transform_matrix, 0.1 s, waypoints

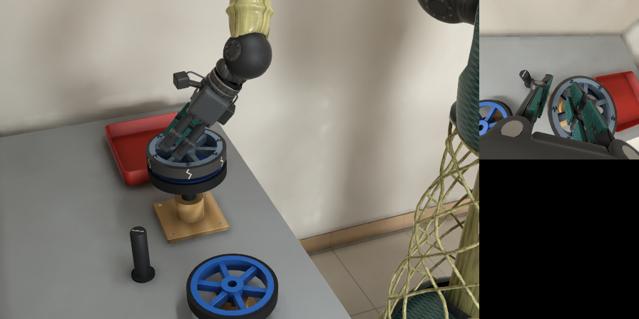R 679 -431 252, 40 -45 -80, -75 -66 0, 34. Camera 1294 385 868, -58 -60 -55, -72 70 0
matrix: 0.525 -0.752 0.399 0.679 -0.601 -0.659 -0.451 -0.431 0.602 -0.003 -0.798 0.252; gripper: 0.034

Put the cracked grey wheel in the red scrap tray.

matrix: 0.532 -0.748 0.397 0.679 -0.593 -0.664 -0.456 -0.429 0.605 0.007 -0.797 0.221
